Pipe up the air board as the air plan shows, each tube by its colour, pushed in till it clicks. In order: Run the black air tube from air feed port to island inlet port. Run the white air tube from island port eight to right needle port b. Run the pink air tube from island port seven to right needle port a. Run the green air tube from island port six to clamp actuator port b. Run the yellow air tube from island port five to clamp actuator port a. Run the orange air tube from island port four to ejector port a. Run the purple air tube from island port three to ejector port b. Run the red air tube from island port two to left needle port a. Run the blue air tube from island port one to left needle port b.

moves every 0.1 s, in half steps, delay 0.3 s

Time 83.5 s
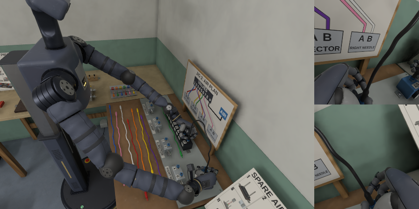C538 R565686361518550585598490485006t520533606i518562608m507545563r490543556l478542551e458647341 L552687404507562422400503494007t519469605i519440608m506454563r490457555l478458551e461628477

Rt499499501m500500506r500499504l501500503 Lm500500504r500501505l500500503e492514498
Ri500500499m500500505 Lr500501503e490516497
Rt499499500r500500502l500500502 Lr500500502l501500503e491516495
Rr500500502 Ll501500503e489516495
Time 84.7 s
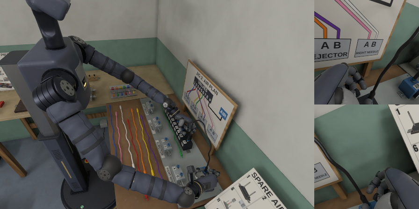C538 R564683357518550585598490485010t518529606i517565608m507544574r490540566l478540559e456646338 L549682410506563423400502494010t518471606i517435608m506457574r490460565l479461561e458632488

R455480484477494500500 L417484531524496502500
R446480492471494498500 L420486551530494504500
R445484504468494497500e439490444 L430490568534492505500
R450488517465492499500e446482448 L443496580534494505500
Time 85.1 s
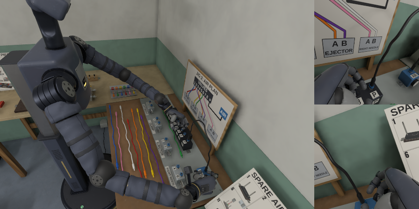C538 R558680352516557581599489488010t518529606i517565608m507544574r490540566l478540559e451647333 L536678416507570429400502492010t518471606i517435608m506457574r490460566l479461560e451638502

R454492531465490499500 L454500587534496505500
R462494541465492499500 L463500591536494506500
R468494549465492499500 L466500594536494506500
R475496553465492499500 L468502595535496507500
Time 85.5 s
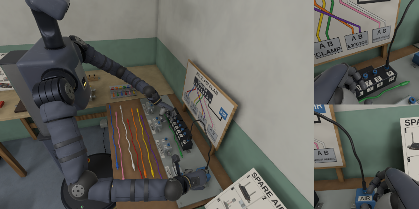C538 R547677353514575565599485496010t518529606i517565608m507544574r490540566l478540559e438645321 L522677431508585448401501486010t518471606i517435608m506457574r490460566l479461560e443640515

R481500555465492499500 L472504596535496507500
R487500557465492499500 L476502595535494507500
R487500557465492499500 L478502596536494506500
R489502557465492499500 L478504596536494506500e488472538
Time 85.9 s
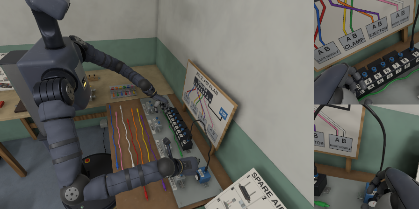C538 R540677363512589544599484506010t518529606i517565608m507544574r490540566l478540559e434642316 L514677453507596472402502482010t518471606i517435608m506457574r490460566l479461560e439636526

R491504558465492499500 L478506598535494507500e488470536
R495506557465492499500 L480508598536494506500e485474533
R497512557465492499500 L480510596536494506500e481480530
R502518554465492499500 L484514597534492505500e483484526
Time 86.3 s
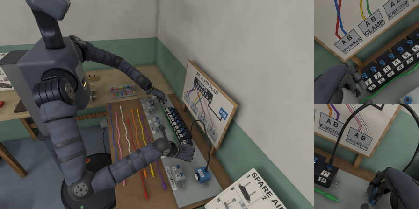C538 R537678374511597520598486516010t518529606i517565608m507544574r490540566l478540559e438644320 L509677474504600497403503477010t518471606i517435608m506457574r490460566l479461560e436631535

R507522550467492499500 L489518594532492505500e484486522
R513526543473494499500 L493526585526494505500e482490520
R517528536480496499500 L500530577518496503500e481494516
R515526527488498499500 L504532563512498501500e482496514
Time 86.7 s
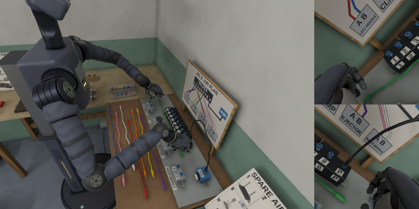C538 R537681385512599495596490524010t518529606i517565608m507544574r490540566l478540559e445648330 L505680496500597523404506473010t518471606i517435608m506457574r490460566l479461560e432626542

R513520520 L504526547506500502500
R506512510 L501514525
R501504502500500500500 L500504508
hold
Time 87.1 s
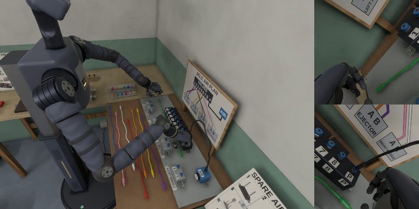C538 R540686392512598482596493528010t518529606i517565608m507544574r490540566l478540559e451650339 L505686512497594534404507472010t518471606i517435608m506457574r490460566l479461560e428624546

hold
hold
R500502500 L502502501
R500512500506502502500 L508512500500502500500
R501524498514506504500 L516524502500506500500
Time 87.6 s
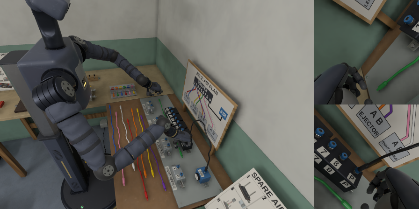C538 R541687393512598482596493528010t518529606i517565608m507544574r490540566l478540559e452651341 L505687515497594535404507472010t518471606i517435608m506457574r490460566l479461560e426624547

R501534498519510507500 L519530505499510502500
R499538498523512508500 L521534506499510502500
R499540498519510505500 L523538506499508502500
R501540498514508504500 L523542506500506500500
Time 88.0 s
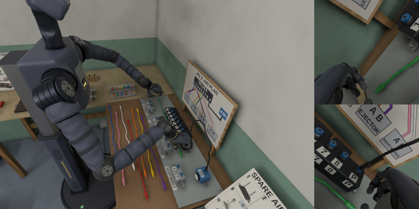C538 R541691393510599488597493525010t518529606i517565608m507544574r490540566l478540559e451652341 L507691515497594535403507475010t518471606i517435608m506457574r490460566l479461560e427625546

R500542500508504502500 L521542506500504500500
R500538500 L515540504
R500530500 L510530503
R498522499 L502522501
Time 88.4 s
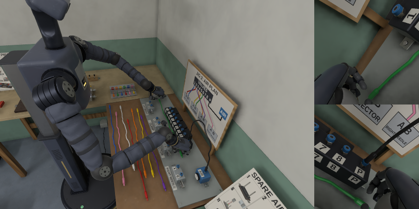C538 R541700393505600500598495517010t518529606i517565608m507544574r490540566l478540559e448654342 L512699516498594535402505480010t518471606i517435608m506457574r490460566l479461560e429627543

L500512500
hold
hold
Rt500504500i501496500 Lt500496500i501505499
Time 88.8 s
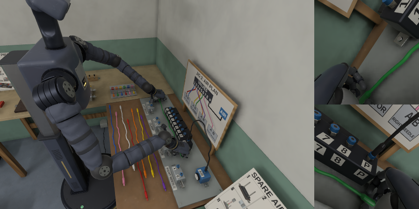C538 R541706393505600501598495517010t518529606i517565608m507544574r490540566l478540559e447655344 L514705517498594535402505481010t518471606i517435608m506457574r490460566l479461560e430630540

Rt500505500i501495500 Lt500495500
R500500500i501495500 Li501505500
Ri500495500 Li500505500
Rt500501500i500495500 Lt500499500i500505500
Rt500502500i500498500 Lt500501500i500501500
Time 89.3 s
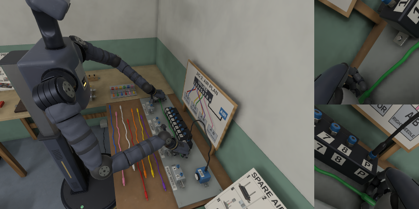C538 R540706393505600501598495517006t518532606i518562608m507544574r490540566l478540559e447655344 L514705517498594535402505481005t518468606i518439608m506457574r490460566l479461560e430630540

Rt500499499i500499499 Lt500500499i500501499r500500499l500500499
Rt501502498i501497498m500500498r500500498l501500499 Lt501497498i501503498m500500497r500500497l501500497
Rt501504497i501495497m500500497r500500497l501500497 Lt501495497i501505497
Rm500500497 Lm500500497r500500497l501499497
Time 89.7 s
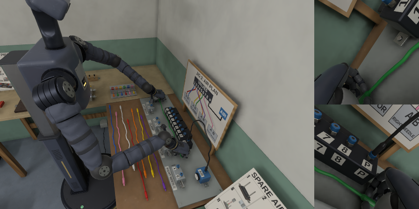C538 R541706393505600501598495517002t518534607i518558608m507544574r490540566l478540559e447655344 L514705517498594535402505481002t518467606i518442608m506457574r490460566l479461560e430630540

R500500500t500505498i501494498m500500497r500500497l501500498 Lt500495498i501506497m500500497r500500497l501500497
Rm500500497r500500497l500500498 Lt500497500i501504499m500500497r500500497l500500498
Rt500505498m500500497r500500497l500500498 Lt499499500i500503499m500500497r500500497l500500498
Rt500506498i501494497m500500497r500500497l500500498 Lm500500497r500499498l500499498
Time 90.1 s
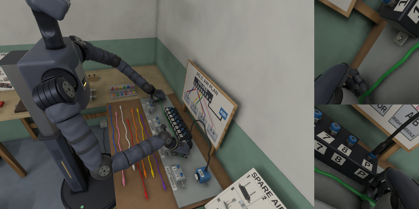C538 R541706393505600501598495517001t518535605i519557607m507544571r490540563l479540557e447655344 L514706517498594535402505480001t518466605i519443607m506457571r490460563l479461557e430631540

Lt500498499m500499498
R500496500m500500497r500501497l500501498 L500496500r500498499
R500478500 L500476500e504484509
R500454500 L498450499
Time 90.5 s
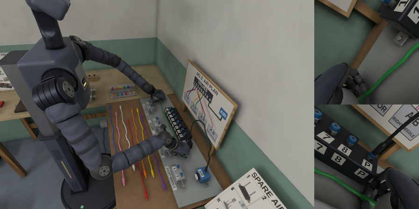C538 R541706393505600501598495517001t518535606i519556608m507544568r491540560l479540555e447655344 L514705517498594535402505481001t518466606i518443608m506456567r490460560l479460554e430630540

R495428497500498500500m500501498r499501499l500501499 L491426494
R485416488 L479414486500498500500
R464422472500496500500e489478447 L453424469500496500500m500500501r500500501l500500501
R441440457499494502500r500502499l500500499e469476430 L430444454499496502500t500497499i501504498
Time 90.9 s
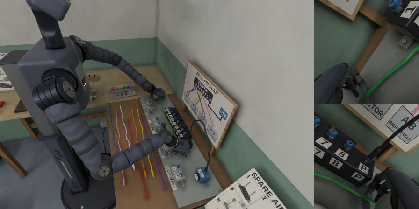C538 R541701393505600501598495517000t517535606i519556608m507544564r491541557l479541552e447654343 L514700517498594535402505481001t518466606i518443608m506456566r490458559l479460553e430628542

R425460447 L416464444499496502500m500500499r500500499l500499499e485498510
R418476443501496502500 L409478440499496502500t500496498m500500498r499499498e489506501
R417488440501494502500 L407488439501496502500t500495498i501505497m500500497r499499497l500499498e491516495
R417494438 L407496439501496502500i501506497e495526488
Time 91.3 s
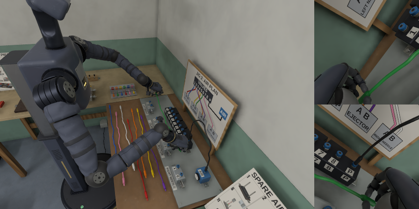C538 R533685387506600500598494520001t517535606i519556608m507545563r490542556l478542551e445650332 L505685511498594534402505479001t518466606i518443608m506456566r490458559l479460554e427623547

R417498438499496502500 L407498438499496502500l500500499e497532481
R417500440499496502500 L407502438499496502500t501494498i501507497m500499499e499538475
R417502440499494502500 L409504438499496502500e503542468
R422504444 L412506441499496502500e502546461
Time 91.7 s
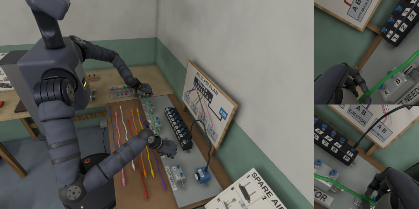C538 R516681374505600501597495523001t517535606i519556608m507545563r490543556l478541551e430643315 L485681498497594534403505476001t518465606i519443608m506456564r490457557l478458552e425626546

R443504460499496502500 L433504455e501536467
R461506475e461468485 L458504464e533500476
R474506481499498502500e463490498 L472506474499498502500t500495498i501505497e592444481
R476506481e460500504 L474506481e621410473
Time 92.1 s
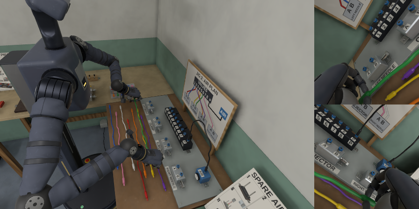C538 R498682361505600501596495526001t517535606i519556608m507545563r490543556l478541551e413627301 L466681484495594534404505473001t518466606i519444608m506455563r490457556l478458551e424635540

R475506479e460498504 L473504486e610412461
R471506478 L469504483501498502500t500494497i501506496e586434449
R455516469500498500500 L448514469e590450412
R437532456 L428528453499498504500e593464364
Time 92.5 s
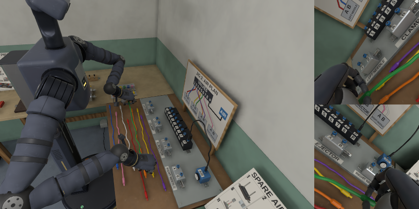C538 R491682357504600501596496528001t517535606i519556608m507545563r490543556l478541551e404623299 L458683478495594533404505473001t518466606i519444608m506455563r490457556l478458551e440627535

R443556458 L435548457501498502500e559502375
R464574472 L455570469e505550429
R484578490 L476580483i501506497e471572486
R496570501 L490576497t501496498i501505497e457568515
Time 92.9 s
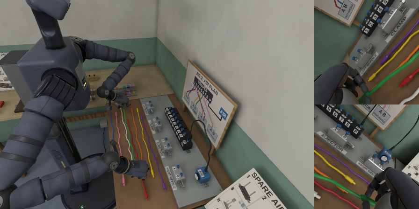C538 R482686350504600501596496529001t517535606i519556608m507545563r490543556l478541551e392619299 L447686472494594533404504472001t518466606i518444608m506455563r490457556l478458551e460615516

R499556504 L498562501t501495498i501506497e459554522
R500542500t502505498i501495497 L500548500i501505497e466540520
R499526498t500502499i500498499 L501528498t500498499i501502499e478522513
Rt500499500i500501500 Lt500501500i500499500
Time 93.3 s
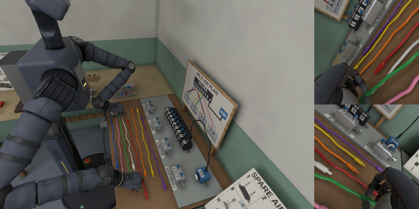C538 R477702346504600501596496529001t517535606i519556608m507545563r490543556l478541551e388623302 L441701467493594534404504471001t518466606i518444608m506455563r490457556l478458551e456628508

Rt500498500i500502500 Lt500502500i500498500
Rt500497500i500503500 Lt500504500i499497500
Rt500495501i500504499 Lt500505502i499496500
Ri499506500m500499504r500498504l500499503 Lt500507502i499492500m500501504r500501502l500501501
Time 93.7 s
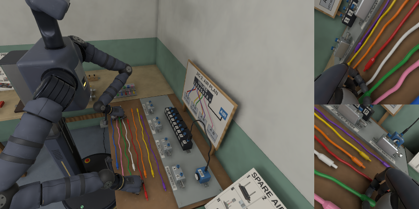C538 R477708346504600501596496529002t518534606i519557608m507545563r490543556l478541551e388627304 L441708467493594534404503471002t517466606i519443608m506455563r490457556l478458551e451633511

Rt500498500i499505500m500498507r500499504 Lt501505501i499492500m500502507r501503504l501503503
Rm500498508r500498507l501498506 Li500497500m500502507r500502506l501502505
Rm499500506 Lm500500506l501501503
Rm499501504r500501503l500500503 Lm500500505l500500502
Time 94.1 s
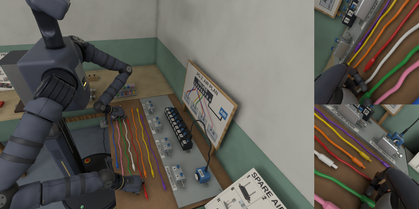C538 R477708346504600501596496529008t517530607i519561607m507545563r490543556l478541551e388627304 L441708467493594534404503471007t517469606i518439608m506455563r490457556l478459551e451633511

Rr500500502l500500502 Lr500500502l500500502
Rm500500502r500500502 Lr500500502
Lr500500502l501500502
Rr500499501l501500501 Li500501499r500500502l501500502
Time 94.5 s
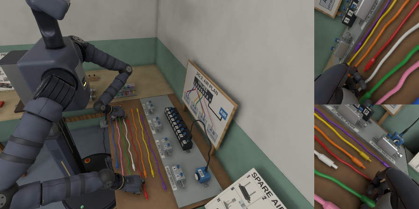C538 R477708346504600501596496529011t517529606i518565608m506543572r490541563l478539557e388627304 L441708467493594534404503471011t517472606i518434608m506457573r490460562l478461556e451633511

R500498500 L498500501t502502501
R500484500498500499500 L498484501t502501502
R499464504496500499500 L499464504
R498456524492500498500 L498456524501500498500t500500501e511474522
R495458548489500495500 L497458551501500496500t499499499e510460538
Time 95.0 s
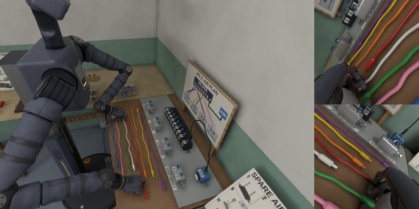C538 R477708346504600501596496529011t517529606i518565608m506543574r490540566l479539559e388627304 L441708467493594534404503471011t517472606i518435608m506457574r490460565l479461559e451633511

R491468570486502492500 L495470571e501454556
R490482582484502491500 L494484583501500498500t499499499e487454569
R492492583485502494500 L492494583501500498500e468466578
R492494575487502494500 L494496575501500498500e450476584
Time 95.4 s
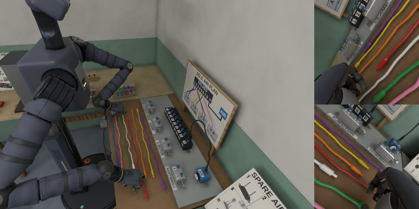C538 R476700350506600496596496529011t517529606i518565608m506543574r490540566l479539559e384629307 L440700472495594534404505472011t518472607i518435607m506457574r490460566l479461559e453628516

R493496562491500495500 L495498563e444482578
R494498552495500497500 L496498553501502498500e447482564
R497498532 L497498532e465488538
R499500512498500499500
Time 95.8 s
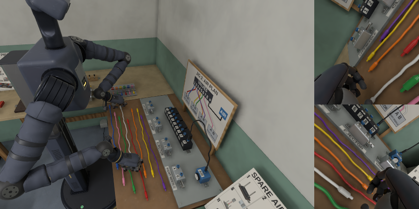C538 R475697367511598485596494528011t517529606i518565608m506543574r490540566l479539559e380644322 L439697490496594534404506472010t518471606i518435607m506457574r490460566l479461559e446620532

L500500500
hold
hold
hold
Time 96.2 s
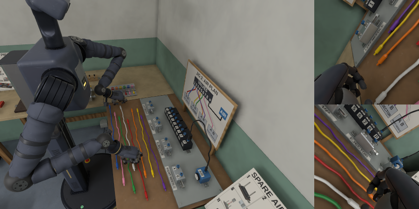C538 R474697375513598482596493528011t517529606i518565608m506543574r490540566l479539559e379649330 L438697497497594534404507472010t518471606i518435607m506457574r490460566l479461559e439617541

L516494486t500501500i500499500e499506498
L535488470498500499500e494510498
L554482454494500500500e487516503
L565478445488502499500e487516503
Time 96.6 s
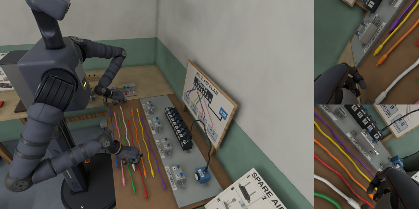C538 R474697374513597482596493528011t517529606i518565608m506543574r490540566l479539559e379649330 L438697497497594534404507472010t518471606i518435607m506457574r490460566l479461559e439618541

L570476442480504497500e501502498
L574474439474504495500
L577474438472506497500
L575474437470506496500
